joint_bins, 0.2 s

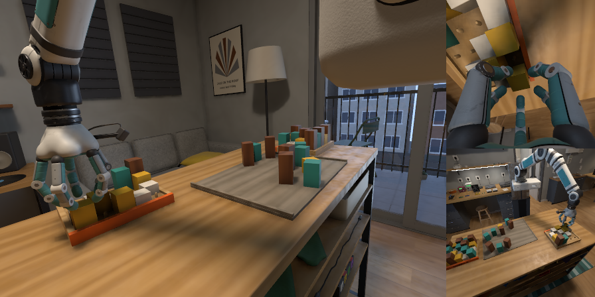R joints -28 59 75 0 45 -91, 636 303 90, 2 1 -100, -47 88 0, 53, tips 0 -35 146, 33 -10 146, 20 28 147, -20 27 146, -34 -11 147. Torso joints 830. Base. Camera 122 285 257, 81 -55 -22, -58 -81 -8

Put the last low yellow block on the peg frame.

138 105 155 128 124 123 100 128 128 128 128 128 128 128 128 128 128 128 128 130 129 128 128 128 128 128
